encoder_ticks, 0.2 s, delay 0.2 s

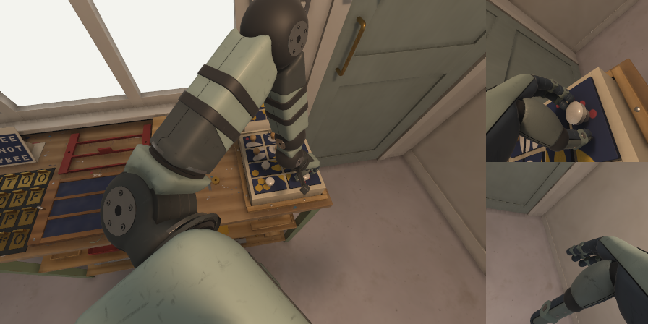R joints 153 -12 -61 123 -57 -9 -17, 430 -357 359, 0 0 -100, 100 0 0, 81, tips 13 -10 103, 18 89 104, 3 90 105, -11 90 102. L joints 124 6 11 120 3 32 -15, 471 145 102, -1 0 -100, -97 23 1, 40, tips 13 -13 105, 20 -66 105, 5 -65 105, -9 -34 55. Torso joints 795. Base. Head 47 58. Camera 101 50 713, 36 38 -85, 73 -69 0
3790,1907,1358,3451,1398,1942,1855,81,13,-10,103,18,89,104,3,90,105,-11,90,102,3454,2115,2170,3416,2084,2407,1872,40,13,-13,105,20,-66,105,5,-65,105,-9,-34,55,795,0,0,2048,2580,2712

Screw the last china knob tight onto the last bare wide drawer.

3790,1907,1358,3451,1398,1942,1855,81,13,-10,103,18,89,104,3,90,105,-11,90,102,3425,1956,2322,3366,2536,2277,2590,40,13,-13,104,20,-66,105,5,-65,105,-9,-34,55,795,0,0,2048,2579,2712
